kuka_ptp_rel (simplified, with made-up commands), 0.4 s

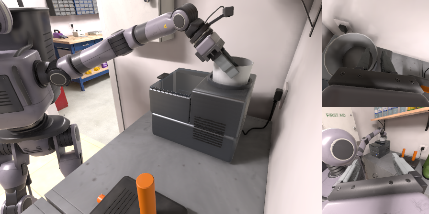R joints 74 33 -13 118 -59 69 -4, 287 -89 439, -8 99 -7, 99 8 8, 94. L joints -14 113 19 44 -91 62 17, 392 831 308, 43 61 -67, 81 -59 -2, 33. Torso joints 360. Camera 839 519 479, -85 17 -50, 21 98 -2

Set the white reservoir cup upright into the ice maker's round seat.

R: PTP_REL {A1 -0.02, A2 0.03, A3 0.04, A4 0.05, A5 0.02, A6 -0.01, A7 0.02}
L: PTP_REL {A1 6.98, A2 -0.12, A3 -2.37, A4 4.54, A5 -3.18, A6 3.46, A7 1.95}
